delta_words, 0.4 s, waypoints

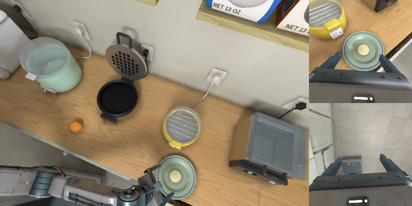R -42 671 -593, 0 100 0, -17 0 -99, 110. L 64 748 -37, 62 73 29, 43 0 -90, 110. Camera 1756, 3 92 40, 100 -3 0

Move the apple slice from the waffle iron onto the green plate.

done
